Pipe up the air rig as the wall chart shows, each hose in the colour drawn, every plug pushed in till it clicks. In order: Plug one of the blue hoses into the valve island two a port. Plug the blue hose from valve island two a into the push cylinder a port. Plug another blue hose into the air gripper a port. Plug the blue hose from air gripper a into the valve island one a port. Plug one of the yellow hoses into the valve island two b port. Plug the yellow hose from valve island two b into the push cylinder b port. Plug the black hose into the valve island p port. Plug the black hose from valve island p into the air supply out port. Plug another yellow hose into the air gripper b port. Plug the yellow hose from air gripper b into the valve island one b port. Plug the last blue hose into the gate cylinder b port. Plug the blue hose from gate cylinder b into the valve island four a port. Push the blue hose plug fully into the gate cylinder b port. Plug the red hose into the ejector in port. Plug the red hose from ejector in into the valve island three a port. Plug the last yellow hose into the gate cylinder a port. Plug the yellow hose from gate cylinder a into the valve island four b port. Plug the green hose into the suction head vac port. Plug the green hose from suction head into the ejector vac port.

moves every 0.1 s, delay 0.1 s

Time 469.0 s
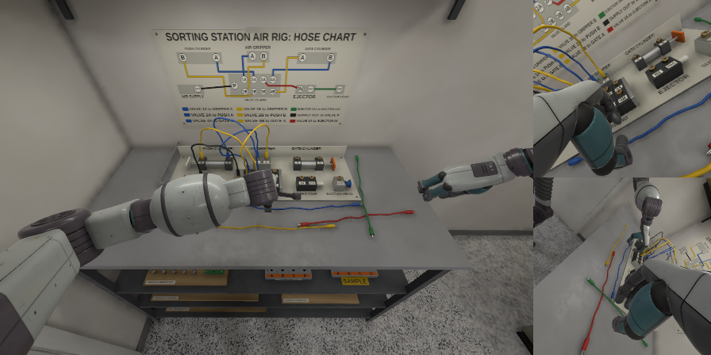C545 R625622349504593537400501508024t521536653i534580654m509580654e674541226 L500657371501600506501506400011t524464634i526419635m509446593e390610304 E500545

hold
hold
hold
L501511500500504500500t500500499
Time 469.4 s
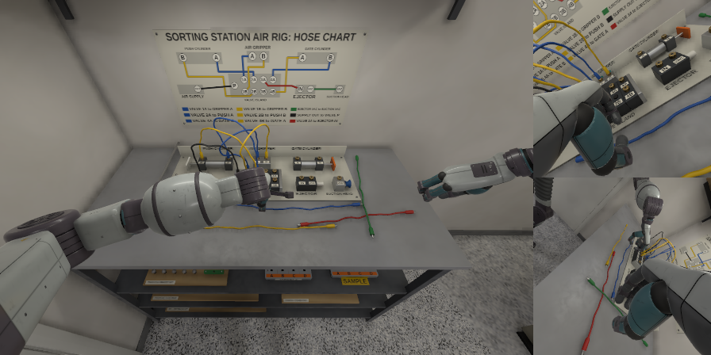C545 R625622349504593537400501508024t521536653i534580654m509580654e674541226 L496657371500600505501505400011t524464634i526419635m509446593e387609302 E500545

L502522500500508500500t500497498i500503499m500500499e494502494
L501528500500507500500t500499500i500501500m500500501e496505494
L500525500t500499500i500502500m500499500e498506494
L500522499t501495499i501505499m500500497
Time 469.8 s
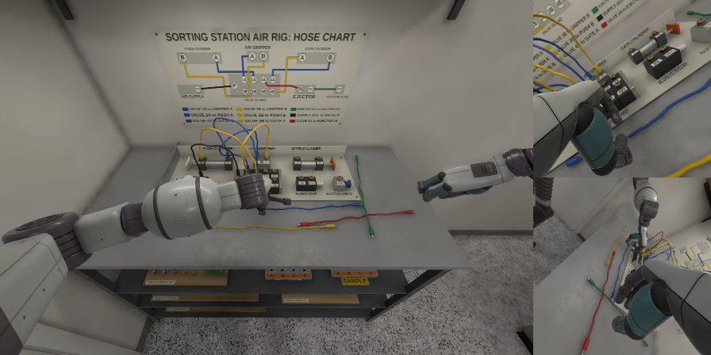C545 R625622349504593537400501508024t521536653i534580654m509580654e674541226 L497664371500600505493505400009t524462632i526421635m509446592e386610301 E500545

L500515500t500501500i500500501m499500500
L501508500t500501501i500499501m500500501
hold
L500501500
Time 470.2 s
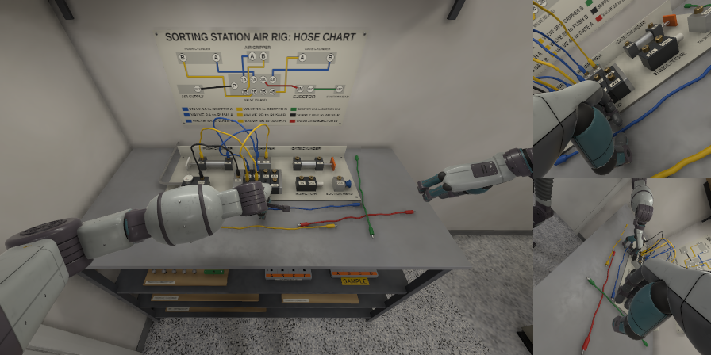C545 R625622349504593537400501508024t521536653i534580654m509580654e674541226 L497671371500600505492505400007t524462633i526422635m508446592e386612299 E500545

hold
hold
L500503500i500499500
L500504500i499498500
L500500500500500500500
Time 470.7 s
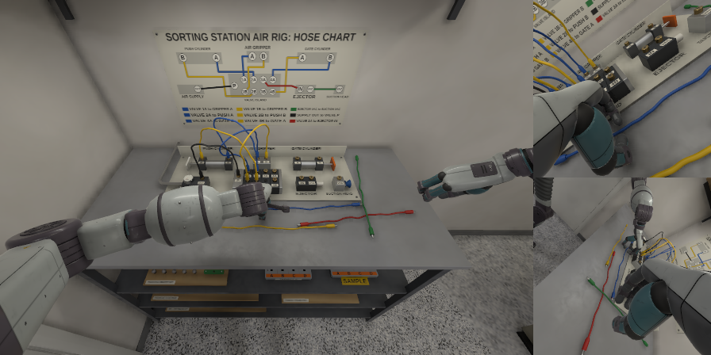C545 R625622350504593537400501508024t521536653i534580654m509580654e674541227 L497671371500600506492506400008t524462634i526422635m509445593e386613299 E500545

hold
hold
hold
hold
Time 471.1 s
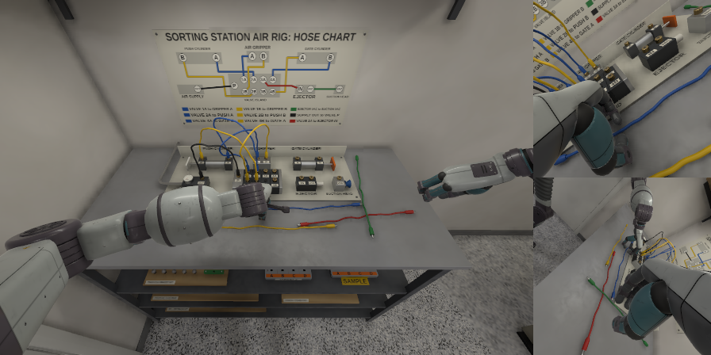C545 R625622349504593537400501508024t521536653i534580654m509580654e674541226 L497671371500600506492506400009t524463634i526420635m509445593e386613299 E500545

hold
L500501500i500500501
hold
Li500501500
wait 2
L500503500
hold
L500503500i500501500
hold
Lt500500499
hold
Rt500498500i500501500m500502500 Lt500499500i500502500
Rt500495500i500505500m500505500 Lt500496500i501505500
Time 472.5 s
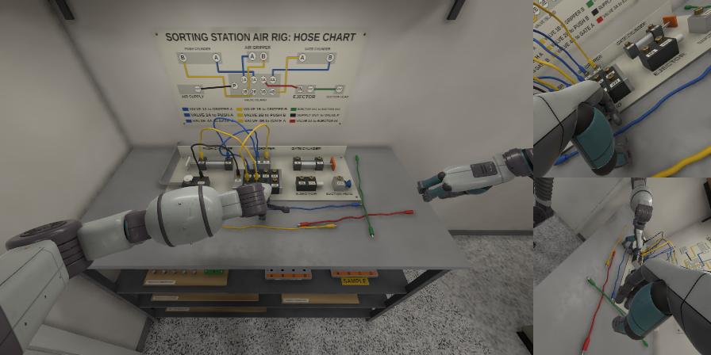C545 R625622349504593537400501508024t521536653i534580654m509580654e674541227 L497671371500600506493506400009t524463633i526421635m509445593e386613299 E500545

Rt500491500i500508500m500508500
Rt500491500i500509500m500509500 Lt500496500i501505500
Lt500497500i500505500
Li500505500
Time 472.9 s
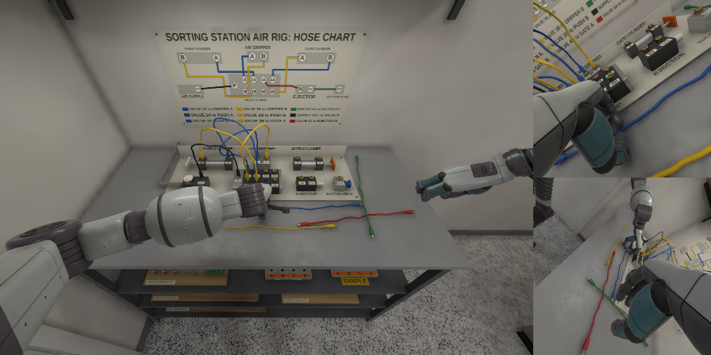C545 R625622349504593537400501508039t521528653i534588654m509588654e674541226 L497671371500600506492506400003t524459633i527426635m509445593e386613299 E500545

Lt500498500i500505500
Lt500497500i500504500
Lt500497501i500504501
Lt500496501i500504501
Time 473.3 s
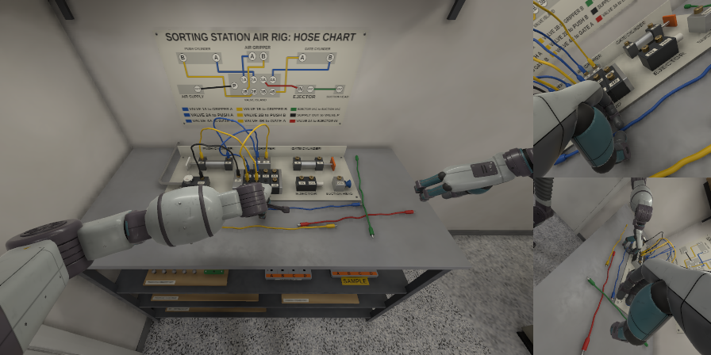C545 R625622349504593537400501508045t521526653i534590654m509591654e674541226 L497671371500600506493506400000t524456633i527431635m509445593e386613299 E500545

Lt500496500i500504500
Lt500495500i501505499
hold
Lt501495497i501505497m500500499
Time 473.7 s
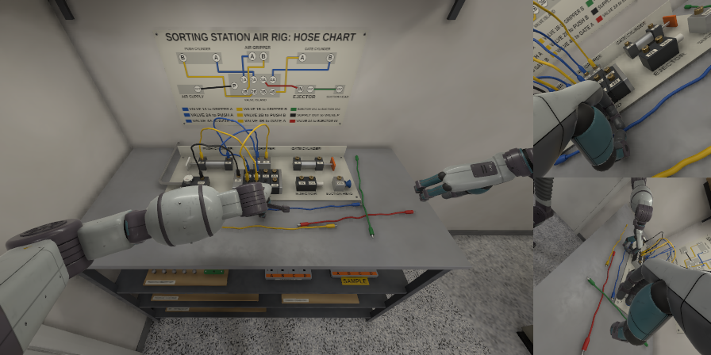C545 R625622349504593537400501508045t521525653i534590654m509591654e674541226 L497671371500600506493506400000t524454634i528434636m509445593e386613299 E500545

Lt502486492i503514492m500500497
Lt503478487i504521486m500501496
Lt504476486i505522485m500500496
Lm500500496
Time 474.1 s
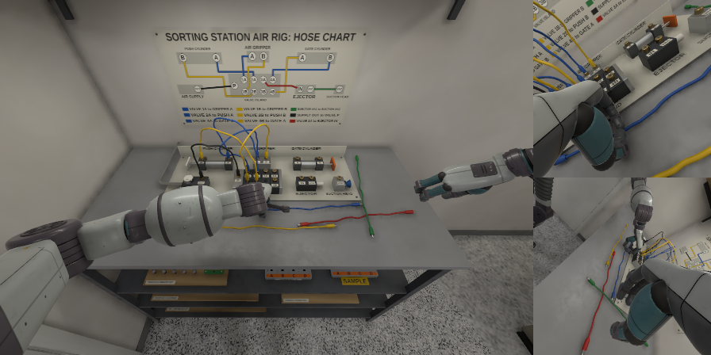C545 R625622349504593537400501508045t521525653i534590654m509591654e674541226 L497671371501600506493506400000t524453634i528434636m509446590e386613299 E500545

L500500500m500500496
L500487500m500500496
L501472500500501499500m500500496
L503461499499501496500t504477485i505522484m500500496e494485506
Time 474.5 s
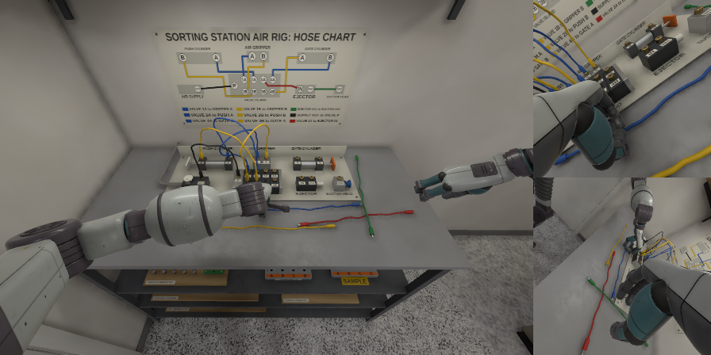C545 R625622349504593537400501508045t521525653i534590654m509591654e674541226 L497669371500600505493505400000t524452634i528434636m509446585e386612299 E500545

L504460498497500493500m500500496e492485505
L505457497496499488500m500500497e489487501
L507455497495500484500m500499497e486489496
L508452497494500481500e485490495
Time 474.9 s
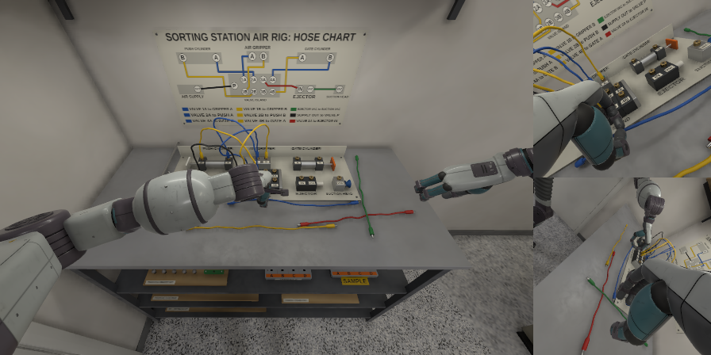C545 R625622349504593537400501508045t521525653i534590654m509591654e674541226 L499652370510599503493504400000t524452634i528434636m509445580e383607301 E500545

L509449496494500480500m500499499e486490495
L509449495494499480500e488492496
L509447496494499481500e490492496
L510449496494500481500e492493497
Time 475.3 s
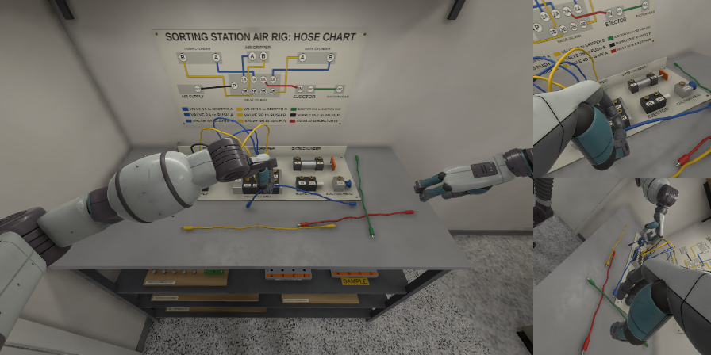C545 R625622349504593537400501508045t521525653i534590654m509591654e674541226 L504632368537593496494498400000t524452634i528434636m509444579e377603299 E500545

L510451496494500480500e493495496
L511457496494500480500
L513461495494500480500
L516467493494500481500
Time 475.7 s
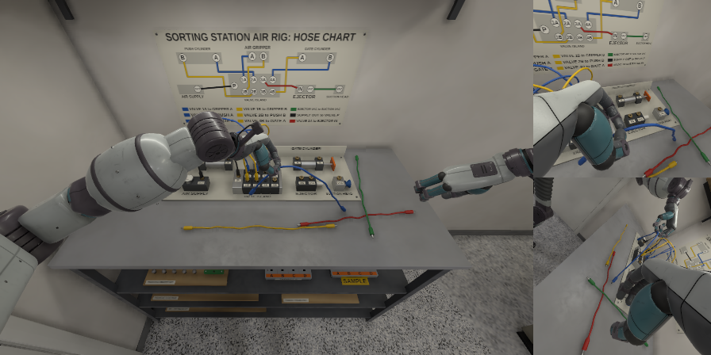C545 R625622349504593537400501508045t521525653i534590654m509591654e674541226 L509611366560579489493492401000t524452634i528434636m509444579e374601298 E500545

R498501501 L519472491494499481500
R488506508 L521476490494499480500
R475512516 L522479491494500480500
R463518523 L519485495495500480500
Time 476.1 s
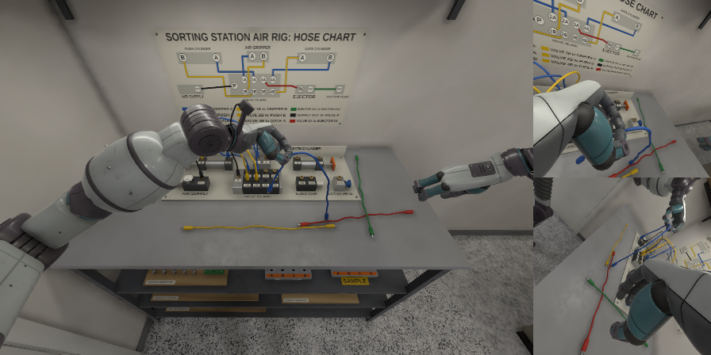C545 R623622351504593537400502508045t521525653i534590654m509591654e674544228 L518597363579559484490486401000t524452634i528434636m509444579e376606296 E500545

R458520528 L516491501495499481500e509521490
R455521529 L509505516496499486500
R454520529 L504515531498500492500
R457519527 L498524538499500496500
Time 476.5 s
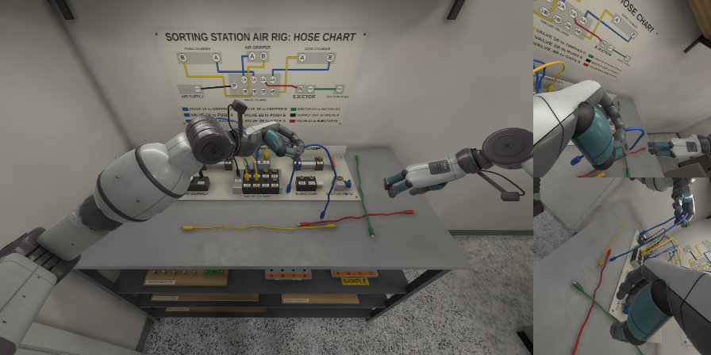C545 R607630361504593536400501508045t521525653i534591654m509591654e671566239 L525593363591537481487482402000t524452634i528434636m509444579e380614293 E500545

R461518525 L494526537
R468514519e486526526 L493524530
R475511514 L494517522
R487506507 L497509512
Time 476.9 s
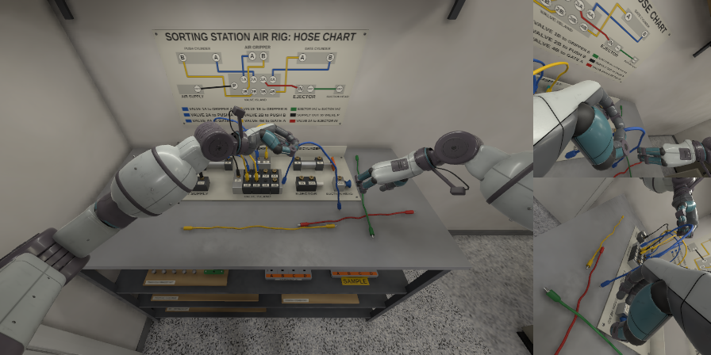C545 R590638371504593536400501508045t521525653i534591654m509591654e664583252 L523602377592533480486482403000t524452634i528434636m509444579e383616293 E500545

R496502502 L499503504
L500501500
hold
hold
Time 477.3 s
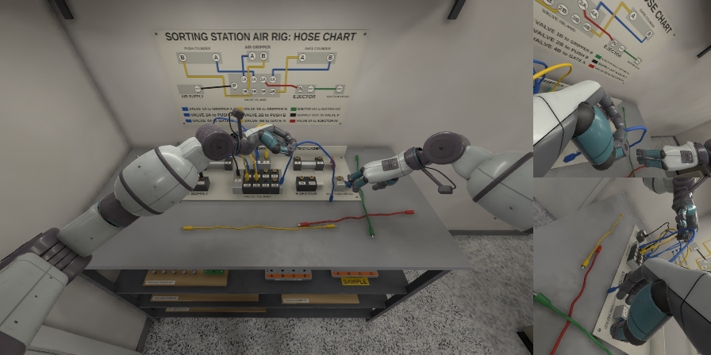C545 R587639373504593537400502508045t521525653i534591654m509591654e662586255 L522604381592533481486482403000t524452634i528434636m509444579e384616294 E500545

hold
hold
hold
R500500500
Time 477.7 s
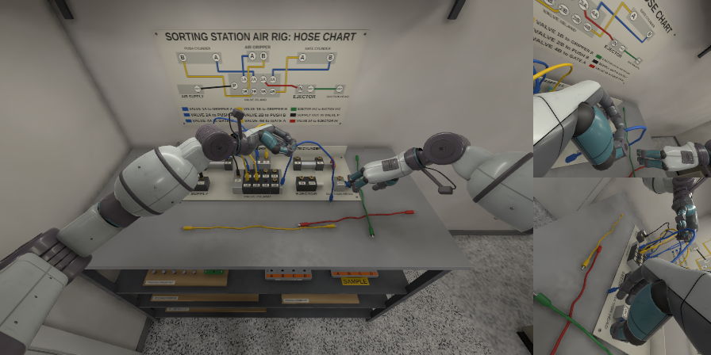C545 R587639373504593537400501508045t521525653i534591654m509591654e662585255 L522604380592534481486482403000t524452634i528434636m509444579e384616294 E500545

hold
hold
hold
hold
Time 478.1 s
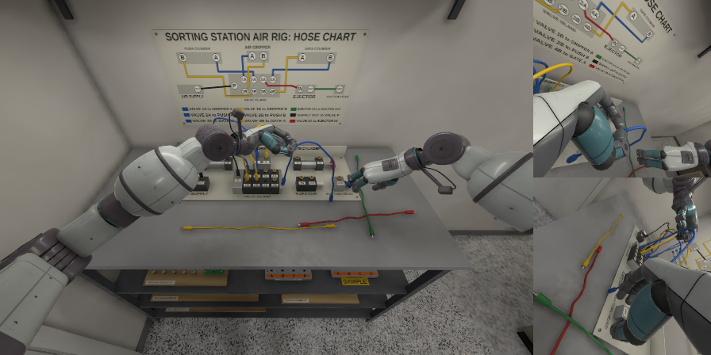C545 R587639373504593537400501508045t521525653i534591654m509591654e662586255 L522604381592534481486482403000t524452634i528434636m509444579e384616294 E500545

hold
hold
hold
hold
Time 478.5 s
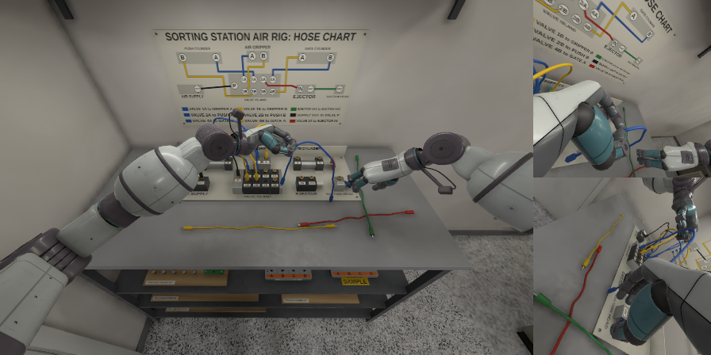C545 R587639373504593537400501508045t521525653i534591654m509591654e662586255 L522604381592534481486482403000t524452634i528434636m509444579e384616294 E500545

hold
hold
hold
hold
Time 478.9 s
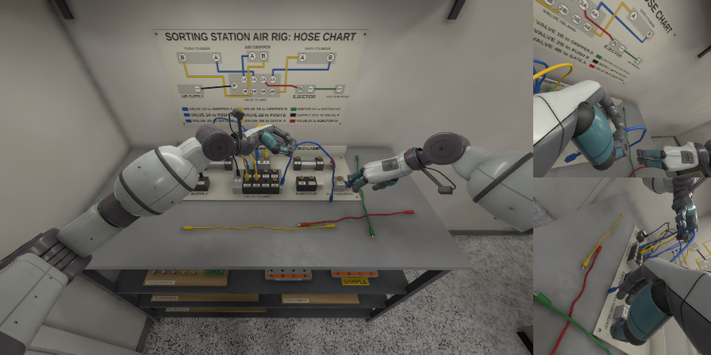C545 R587639373504593537400501508045t521525653i534591654m509591654e662586255 L522604381592534481486482403000t524452634i528434636m509444579e384616294 E500545

hold
hold
R489505496503499499500
R477510493505498497500
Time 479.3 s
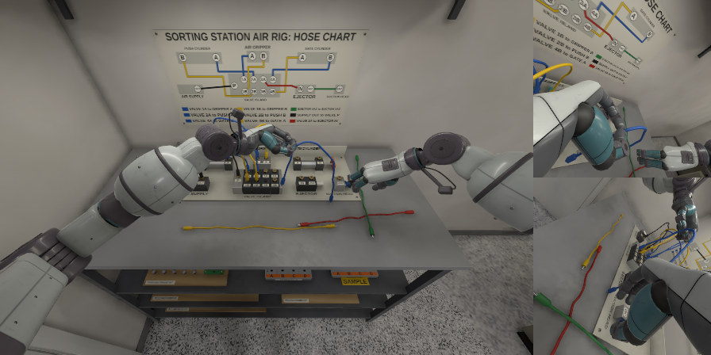C545 R587639373504593537400501508045t521525653i534591654m509591654e662586255 L522604381592534481486482403000t524452634i528434636m509444579e384616294 E500545

R468514489507497496500
R465514489508497496500
R464517489509496496500
R465520493508496496500
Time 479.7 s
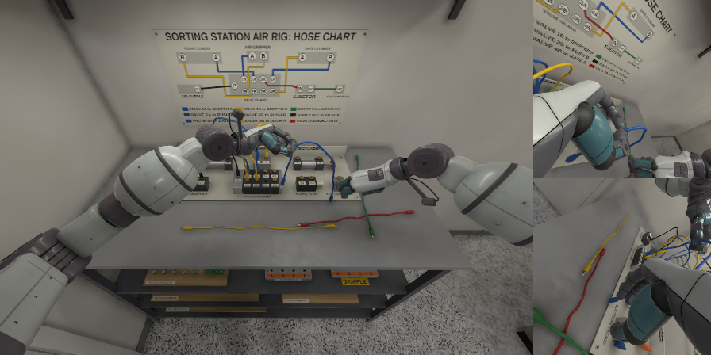C545 R576644369507589545400506505045t521525653i534591654m509591654e661589255 L522604380592534481486482403000t524452634i528434636m509444579e384616294 E500545

R473523504506497497500
R482525516
R491524523
R497520523501500500500
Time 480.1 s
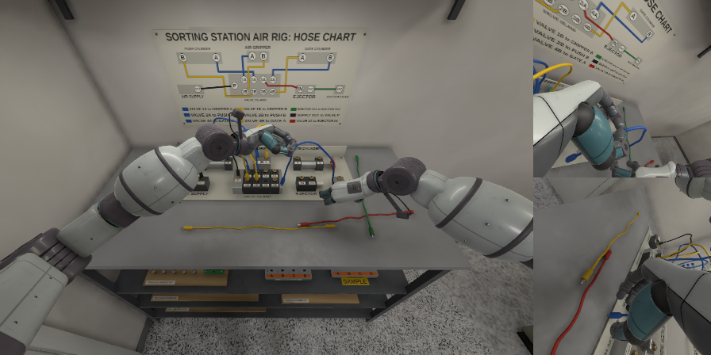C545 R565653371509585552401510502045t521525653i534591654m509591654e656598258 L522604381592534481486482403000t524452634i528434636m509444579e384616294 E500545

R500515519
R500511513
R500506507
hold
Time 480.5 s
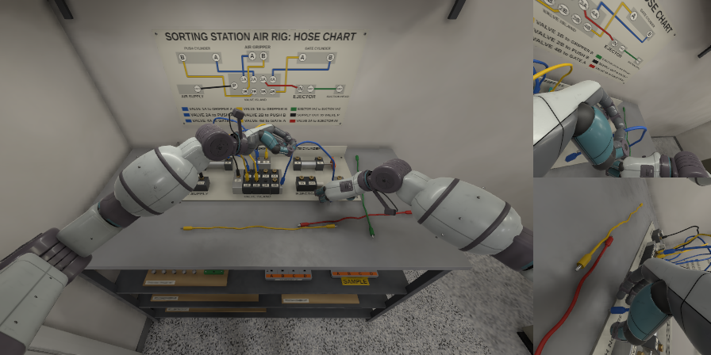C545 R564660379509584553400510502045t521525653i534591654m509591654e651603263 L522604380592534481486482403000t524452634i528434636m509444579e384616294 E500545

hold
hold
hold
hold
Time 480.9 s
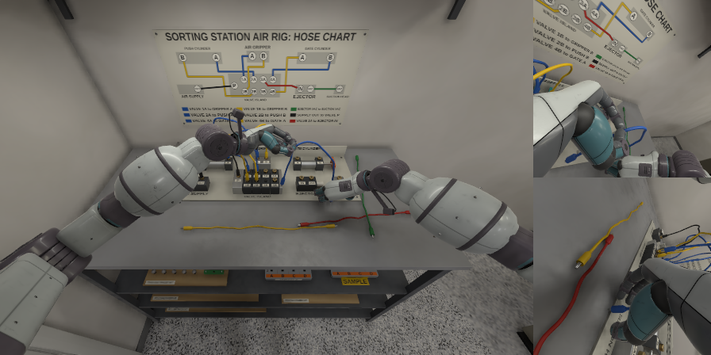C545 R564660380509584553400510502045t521525653i534591654m509591654e651604263 L522604381592534481486482403000t524452634i528434636m509444579e384616294 E500545

hold
hold
hold
hold
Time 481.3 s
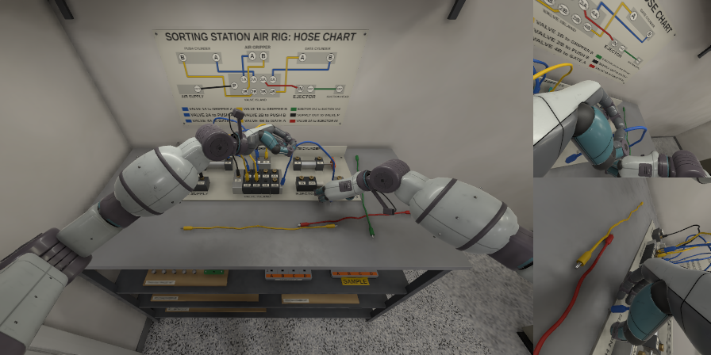C545 R564660380509584553401510502045t521525653i534591654m509591654e651604263 L522604381592534481486482403000t524452634i528434636m509444579e384616294 E500545

hold
hold
R501501500502500505500t500505500i500498500m500498500
R501501500503500508500t500508500i500496500m500496500
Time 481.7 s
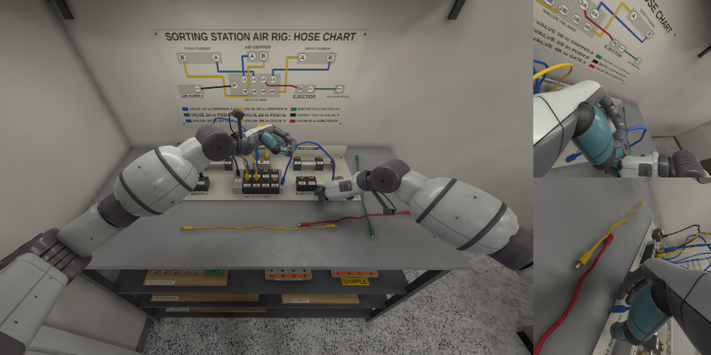C545 R564660380509584553401510502045t521525653i534591654m509591654e651604263 L522604381592534481486482403000t524452634i528434636m509444579e384616294 E500545

R502501499503500506500i500496500m500496500
Rt500505500i500496500m500496500
Rt500504500i500496500m500496500
Rt500504500i500496500m500496500
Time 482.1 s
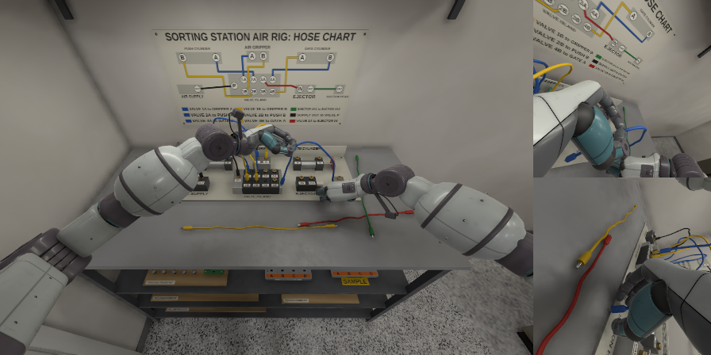C545 R564660380503583556400502502033t521533653i534586654m509587654e652604260 L522604381592534481486482403000t524452634i528434636m509444579e384616294 E500545

Rt500504500i500496500m500496500
Rt500504500i500496500m500496500
R500500500t500505500i500496500m500496500
Rt500505500i500496500m500496500
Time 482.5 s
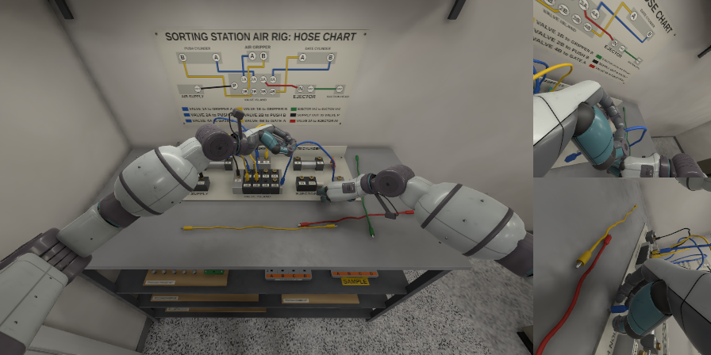C545 R564660380503583556400502502024t522538653i534581654m509582654e652604260 L522604380592534481486482403000t524452634i528434636m509444579e384616294 E500545

Rt500505500i500495500m500496500
Rt500505500i500495500m500496500
Rt500505500i500495500m500496500
Rt500505500i500495500m500495500
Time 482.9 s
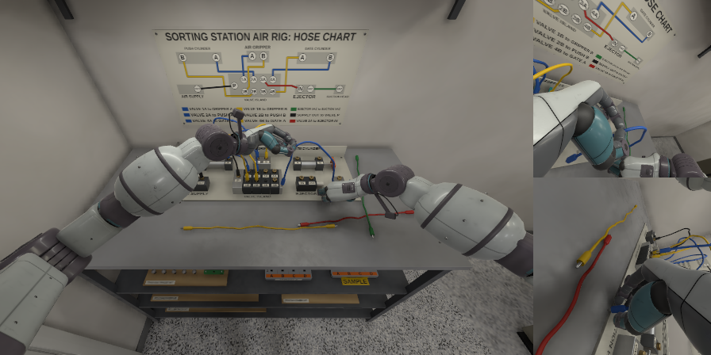C545 R564660380503583556400502502012t522543654i534576655m509577654e652604260 L522604380592534481486482403000t524452634i528434636m509444579e384616294 E500545

Rt500500499i499500500m500495500
Rt500499499m500495500
Rm500495500
Rm500495500
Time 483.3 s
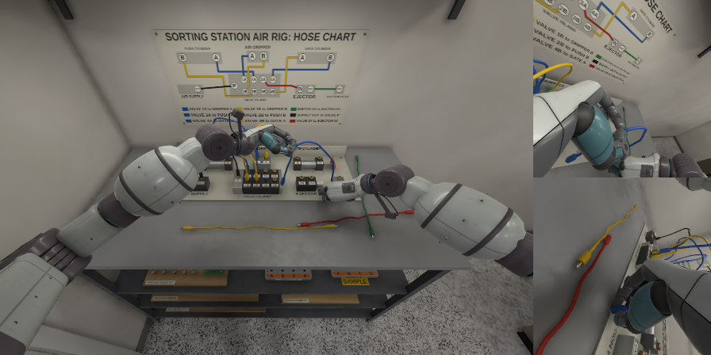C545 R564660380503583556400502502008t521544653i533575655m509571654e652604260 L522604381592534481486482403000t524452634i528434636m509444579e384616294 E500545

Rt500499500m500495500
Rt500503499i500497499m500499499
Rt501509497i500495498m499498498
Rt501511497i500494498m499498498
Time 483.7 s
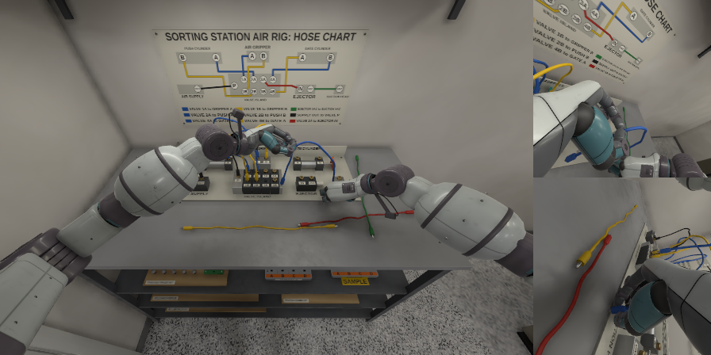C545 R564660380503583556400502502006t521544653i533575655m509566654e652604260 L522604380592534481486482403000t524452634i528434636m509444579e384616294 E500545

hold
Ri499494498m500498499
Ri498493498
Rt502508498i498492498m500498499
